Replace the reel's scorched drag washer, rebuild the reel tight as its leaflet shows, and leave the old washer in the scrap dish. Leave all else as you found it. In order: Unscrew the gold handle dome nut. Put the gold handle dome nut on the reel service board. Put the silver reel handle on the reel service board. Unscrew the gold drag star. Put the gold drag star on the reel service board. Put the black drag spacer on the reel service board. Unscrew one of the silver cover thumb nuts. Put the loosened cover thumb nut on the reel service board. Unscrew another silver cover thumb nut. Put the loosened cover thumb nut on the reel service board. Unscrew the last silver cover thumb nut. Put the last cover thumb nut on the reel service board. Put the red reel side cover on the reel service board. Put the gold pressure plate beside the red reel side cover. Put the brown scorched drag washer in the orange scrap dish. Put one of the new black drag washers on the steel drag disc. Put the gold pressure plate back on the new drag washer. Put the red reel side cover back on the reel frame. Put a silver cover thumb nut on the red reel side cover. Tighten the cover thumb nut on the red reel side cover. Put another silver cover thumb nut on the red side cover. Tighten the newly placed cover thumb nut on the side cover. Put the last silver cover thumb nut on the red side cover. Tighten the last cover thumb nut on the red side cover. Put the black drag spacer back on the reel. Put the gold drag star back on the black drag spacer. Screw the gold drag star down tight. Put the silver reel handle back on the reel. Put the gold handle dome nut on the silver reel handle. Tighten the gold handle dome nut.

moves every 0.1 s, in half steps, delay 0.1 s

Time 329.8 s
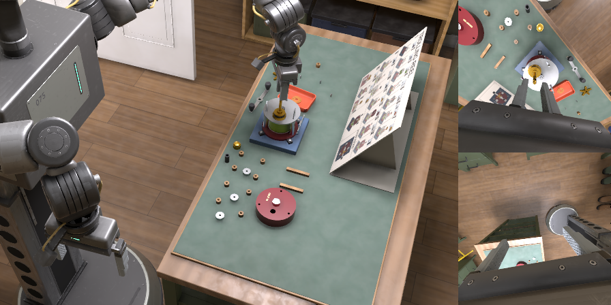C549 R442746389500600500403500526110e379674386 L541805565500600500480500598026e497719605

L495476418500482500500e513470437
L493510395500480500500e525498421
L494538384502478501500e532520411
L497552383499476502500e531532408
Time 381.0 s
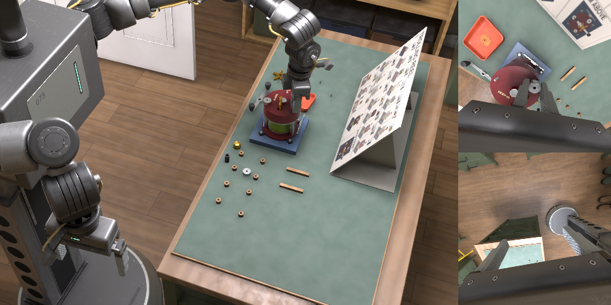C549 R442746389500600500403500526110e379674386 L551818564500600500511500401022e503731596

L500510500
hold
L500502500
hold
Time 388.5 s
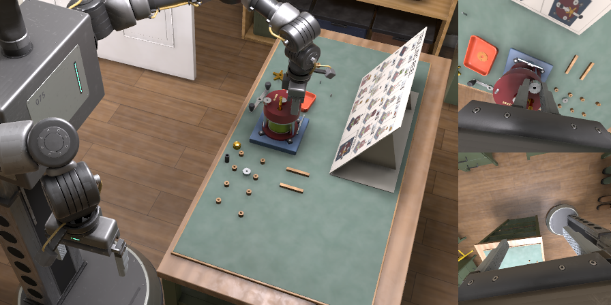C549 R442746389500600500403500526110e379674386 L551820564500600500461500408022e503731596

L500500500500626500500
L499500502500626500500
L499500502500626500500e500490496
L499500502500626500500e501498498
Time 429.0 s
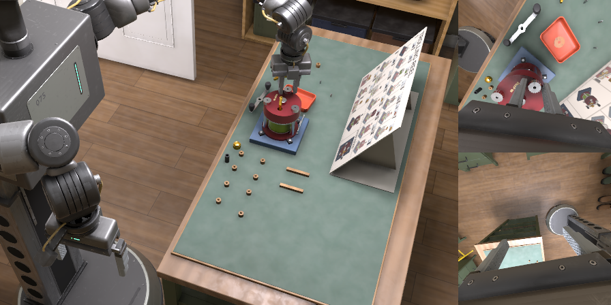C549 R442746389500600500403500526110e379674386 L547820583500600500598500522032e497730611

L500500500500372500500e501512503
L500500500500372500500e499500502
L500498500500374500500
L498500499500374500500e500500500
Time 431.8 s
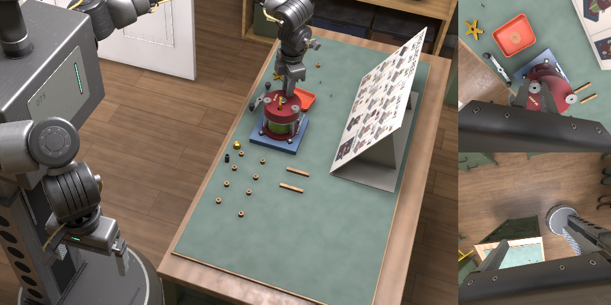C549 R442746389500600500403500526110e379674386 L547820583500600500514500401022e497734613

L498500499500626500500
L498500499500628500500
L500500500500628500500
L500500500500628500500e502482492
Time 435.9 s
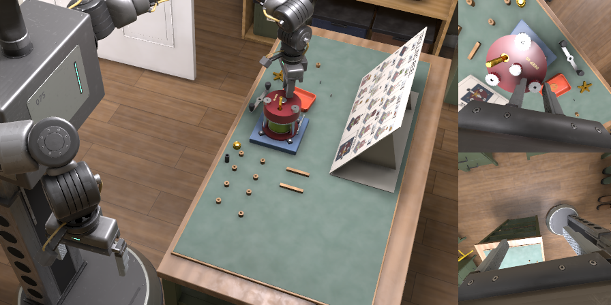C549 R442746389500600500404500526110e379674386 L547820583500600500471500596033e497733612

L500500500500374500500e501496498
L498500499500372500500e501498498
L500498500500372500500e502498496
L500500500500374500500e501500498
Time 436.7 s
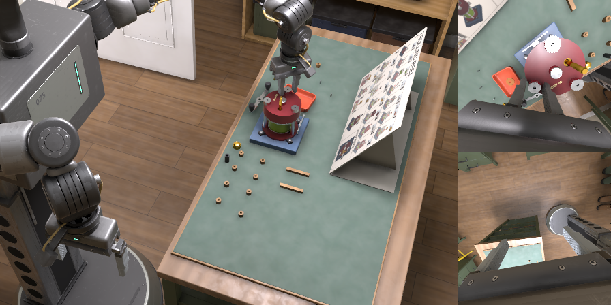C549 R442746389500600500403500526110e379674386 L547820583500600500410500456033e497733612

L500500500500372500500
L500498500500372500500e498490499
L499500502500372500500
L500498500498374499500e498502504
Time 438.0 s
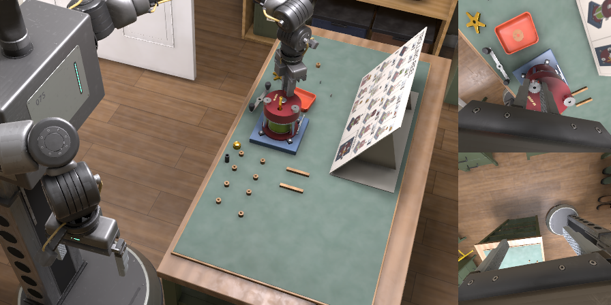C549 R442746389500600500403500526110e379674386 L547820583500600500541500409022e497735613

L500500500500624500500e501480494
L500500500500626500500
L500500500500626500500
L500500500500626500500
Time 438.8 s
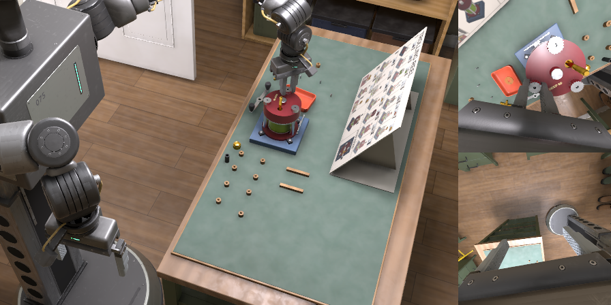C549 R442746389500600500403500526110e379674386 L547820583500600500404500471022e497729611

L500500500501628498500
L500500500501626498500e499500502
L500500500501626498500
L498500499500628500500e498502504
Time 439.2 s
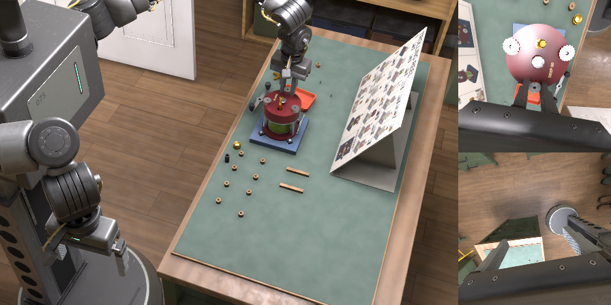C549 R442746389500600500403500526110e379674386 L547820583500600500416500554022e497728611

L498500499500628500500
L498500499500628500500e498502504
L498500499500626500500
L498500499500626500500e497504505
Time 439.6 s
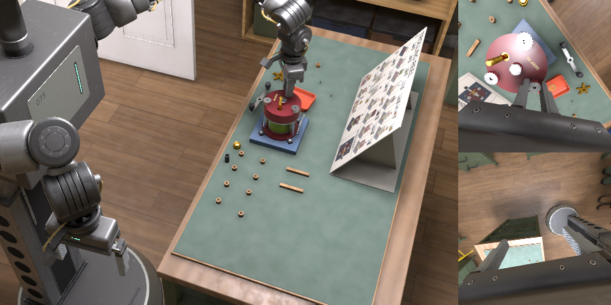C549 R442746389500600500403500526110e379674386 L547820583500600500488500599022e497728611

L498500499500626500500
L498500499500626500500e497504505
L500500500500626500500
L500500500500628500500e499502502
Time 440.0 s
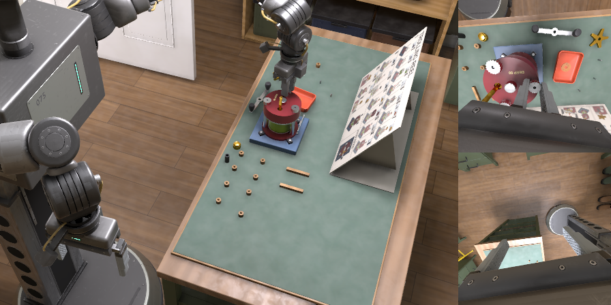C549 R442746389500600500403500526110e379674386 L547820583500600500568500573022e497728611

L500500500500626500500e499500502
L500500500500626500500e501508503
L500500500500628500500
L500500500500618500510
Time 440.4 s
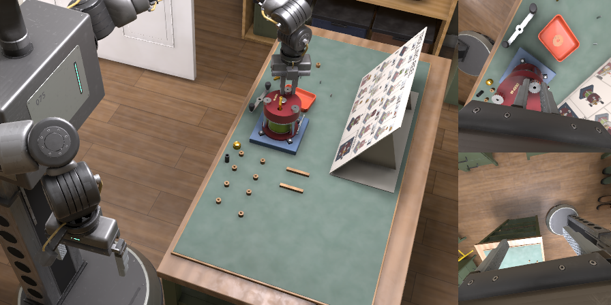C549 R442746389500600500404500526110e379674386 L547820583500600500600500495022e497728611

L500500500500578500500
L500500500500534500500
hold
hold
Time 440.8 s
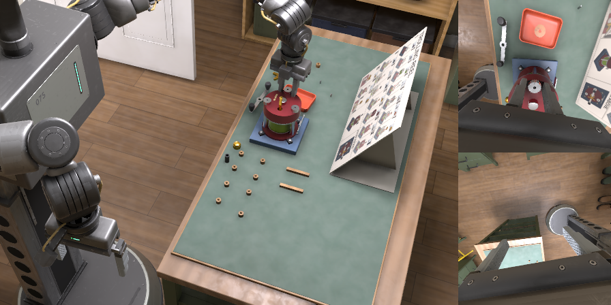C549 R442746389500600500403500526110e379674385 L547821583500600500587500450032e497727610

hold
L500498500500450500500
L500498500500402500500
L499500502500376500500
L499502502500374500500
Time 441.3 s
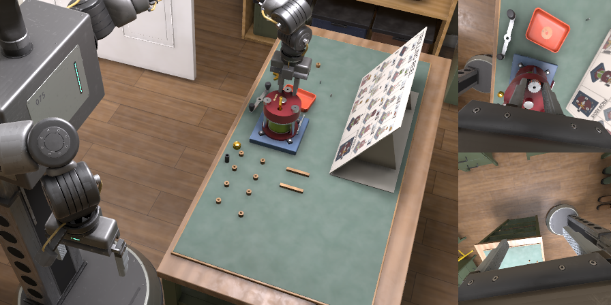C549 R442746389500600500403500526110e379674385 L547820583500600500598500480032e497729611

L500500500500374500500
L500500500500374500500
L498500499500374500500e497506505
L498500499500374500500
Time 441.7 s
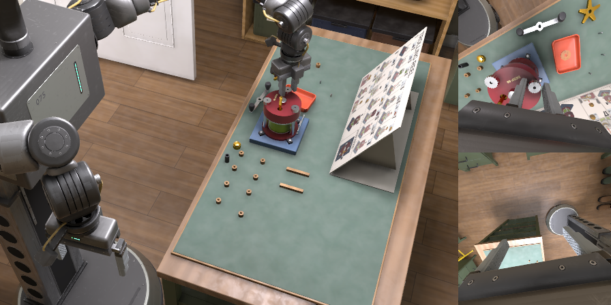C549 R442746389500600500403500526110e379674385 L547820583500600500579500561032e497733612

L500498500500374500500e500500500
L500498500500374500500e501496498
L500500500500376500500
L498500499500376500500e501500498
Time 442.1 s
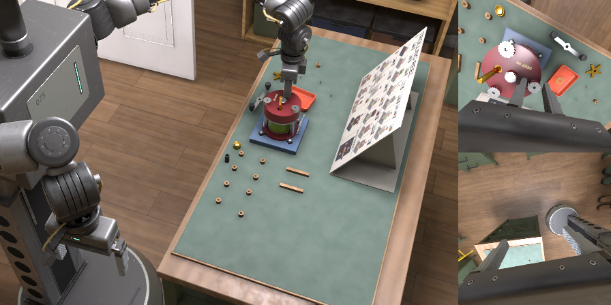C549 R442745389500600500404500526110e379674386 L547820583500600500504500600032e497733612

L500500500500374500500
L500500500500374500500e502496496
L499500502500374500500e501498498
L500500500500374500500e501498498
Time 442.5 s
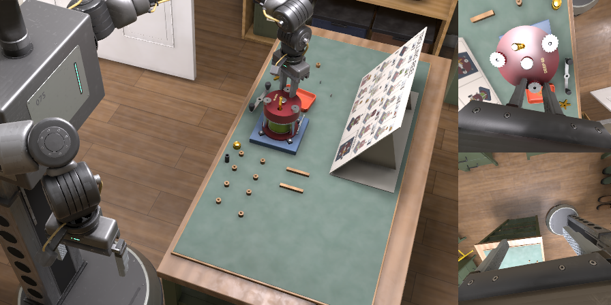C549 R442746389500600500403500526110e379674386 L547820583500600500427500568032e497733613

L498500499500374500500e501500498
L500500500500374500500
L500500500500374500500e500498500
L500500500500374500500
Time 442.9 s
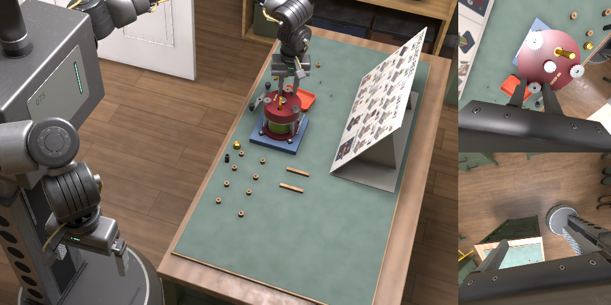C549 R442746389500600500403500526110e379674385 L547820583500600500401500489032e497733612

L500498500500376500500e497492501
L499500502500382500481
L500498500498420499500
hold
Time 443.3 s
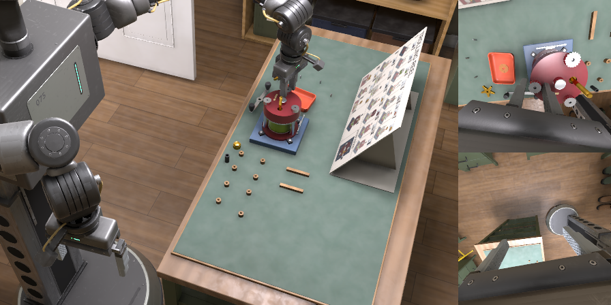C549 R442746389500600500403500526110e379674386 L547820583500600500449500414032e497734613

L500500500500494500500
hold
hold
hold
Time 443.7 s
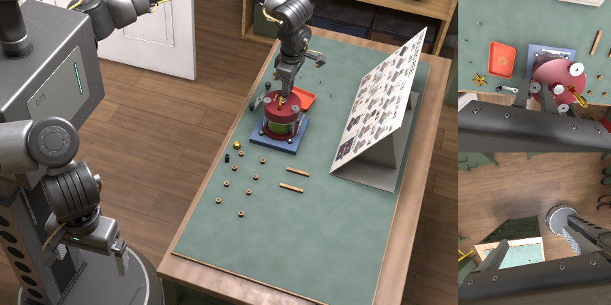C549 R442746389500600500403500526110e379674386 L547820583500600500456500410022e497734613

hold
L500500500500550500500e499484497
L500500500500598500500
L500500500500624500500
L500500500500628500500
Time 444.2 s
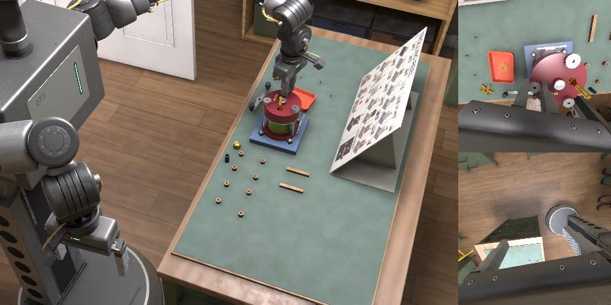C549 R442746389500600500403500526110e379674386 L547820583500600500423500436022e497731612

L500500500500630500500e502482492
L500500500500630500500
L500500500500628500500e499490497
L500500500501628498500e498502504
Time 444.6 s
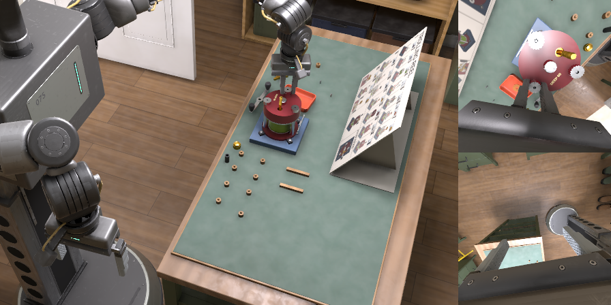C549 R442745389500600500404500526110e379674386 L547820583500600500400500508022e497728611

L500500500501630498500
L500500500501630498500e498502504
L500500500500630500500
L500500500500624500500e501508503
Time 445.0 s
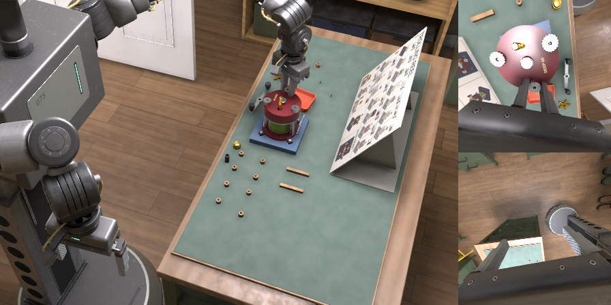C549 R442746389500600500403500526110e379674386 L547820583500600500453500588022e497728611

L500500500500600500500
L500500500500576500500
L500500500500560500500
L500500500500556500500
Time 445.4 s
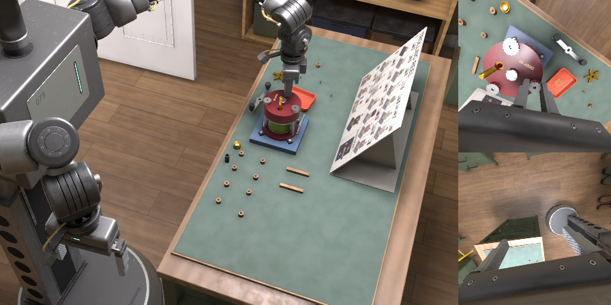C549 R442746389500600500404500526110e379674385 L547820583500600500511500599022e497729611

L500500500500556500500e498504504
L500500500500556500500
L500500500500556500500
L500500500500554500500
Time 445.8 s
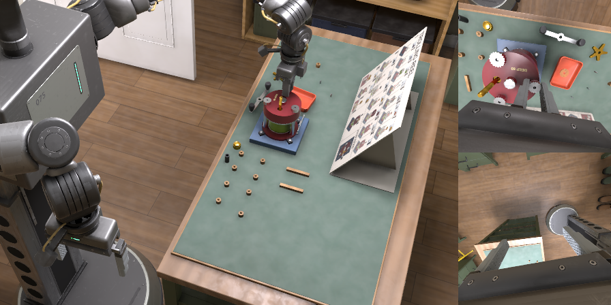C549 R442746389500600500403500526110e379674386 L547820583500600500547500588022e497729611

L500500500500542500500
L500500500500490500500
hold
hold
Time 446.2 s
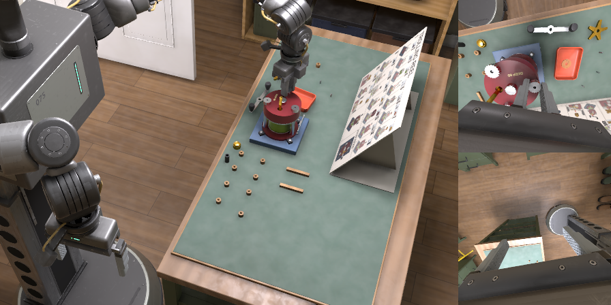C549 R442746389500600500403500526110e379674386 L547820583500600500565500576022e497728610

hold
hold
L500500500500518500500
L500500500500538500500
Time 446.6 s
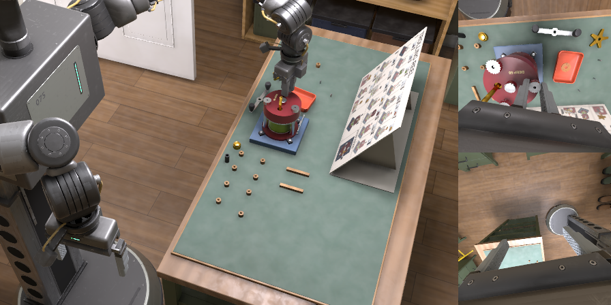C549 R442746389500600500403500526110e379674386 L547820583500600500559500580022e497728611

L500500500500550500500e499502502
L500500500500552500500
L499500502500552500500
L500500500500548500500
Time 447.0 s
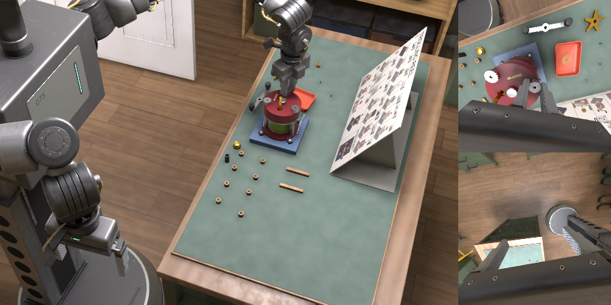C549 R442746389500600500403500526110e379674386 L547820583500600500580500560022e497728611

L500500500500532500500
hold
hold
L500500500500502500500
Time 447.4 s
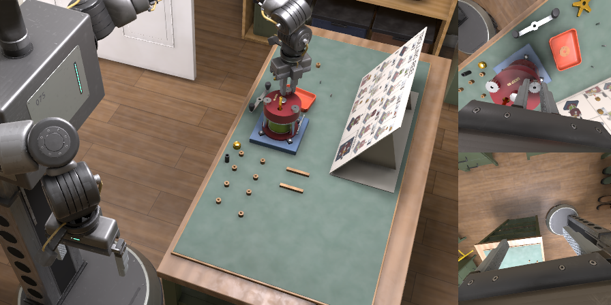C549 R442746389500600500403500526110e379674386 L547820583500600500591500541022e497728610

hold
L500500500500502500511
hold
hold
hold
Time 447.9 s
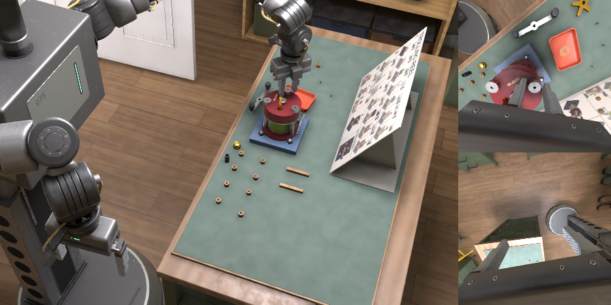C549 R442746389500600500403500526110e379674386 L547820583500600500592500540033e497728610

L500486500
L498464499
L486448489
L464446469500500500497
L438462444
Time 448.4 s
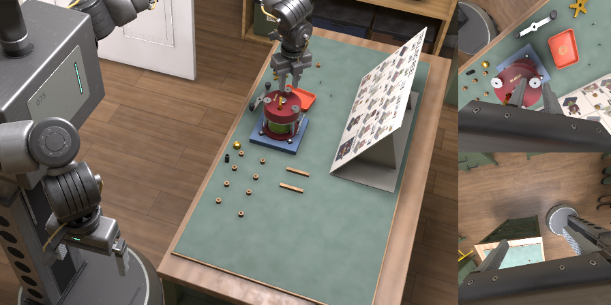C549 R442746389500600500403500526110e379674386 L546815583500600500592500540033e496725611

L418486425
L406512415
L407530413499500502496
L408546414499500502494
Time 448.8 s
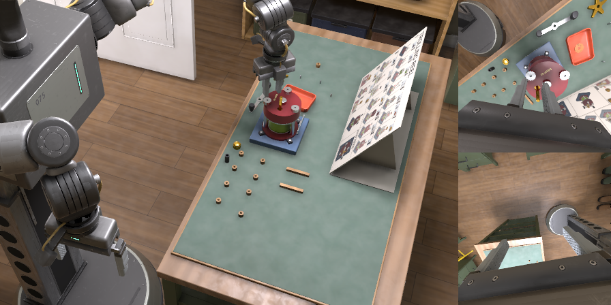C549 R442746389500600500403500526110e379674386 L529812567501600500592499540026e495723612

L409558416e525520457
L414570421
L421580429
L434590439
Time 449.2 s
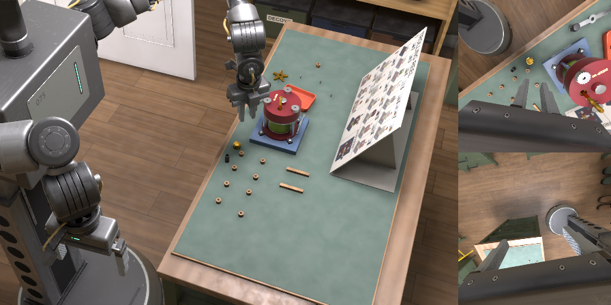C549 R442746389500600500403500526110e379674386 L512824551500600501592499540024e501729602

L449594453
L467584471
L483564485
L494540495
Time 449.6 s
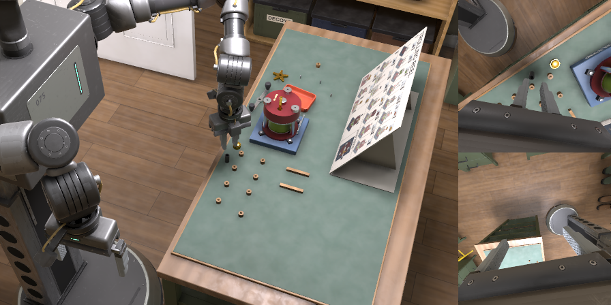C549 R442746389500600500403500526110e379674386 L503840543500600501592500540024e504738594

hold
hold
hold
L499500502
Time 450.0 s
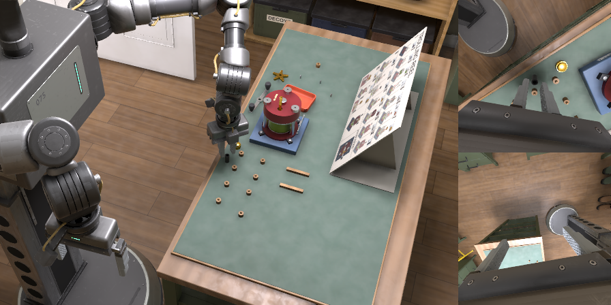C549 R442746389500600500403500526110e379674386 L502845542500600500592500540024e505742593

L499504502
L500518500
L500530500e501518494
L500532500e503516490
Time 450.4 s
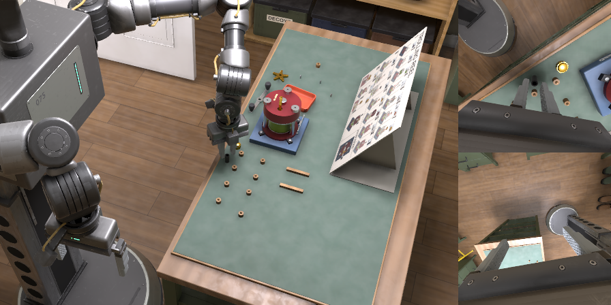C549 R442746389500600500403500526110e379674386 L502847542500600500592500540024e505743593

L500524500
L500514500
hold
hold
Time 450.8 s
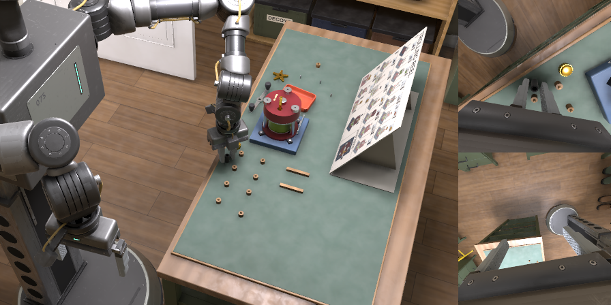C549 R442746389500600500403500526110e379674386 L502851542500600500592500540024e505746592

L500500500500500500483
L500500500
hold
hold
hold
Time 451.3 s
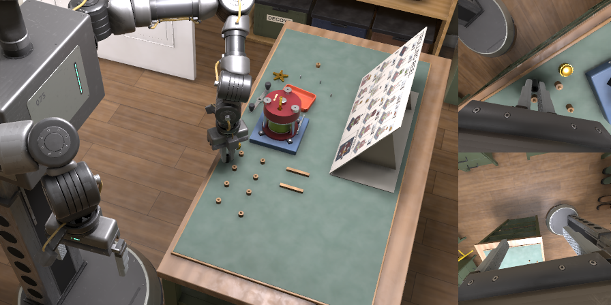C549 R442746389500600500403500526110e379674386 L502851542500600500592500540013e505746591

hold
L503476504500506500500
L512448508500514500500
L532416517500526500500
L548400530500536500500
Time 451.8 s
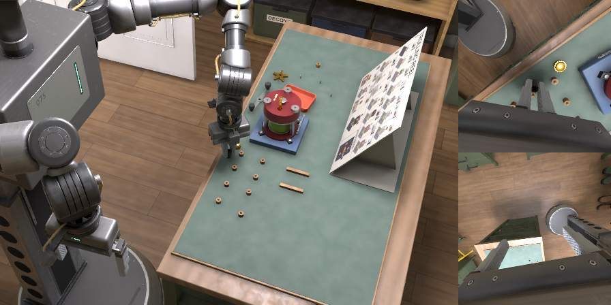C549 R442746389500600500403500526110e379674386 L504845543500600500594500534013e505743593

L561390538500542500500
L568392544500544500500e475426543
L573394546500546500500e474428530
L577398548502546501500
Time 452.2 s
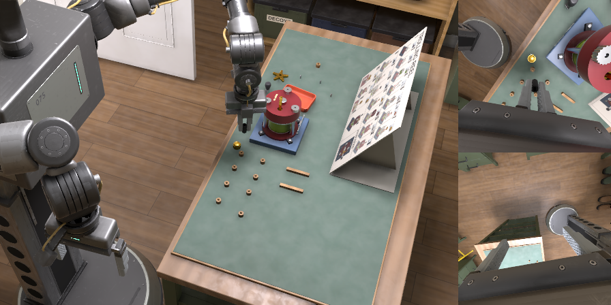C549 R442745389500600500404500526110e379674386 L516823551500600500600500506013e501729602

L579404547502544501500
L583412549500542500500
L578434546500534500500
L565460540501524498500
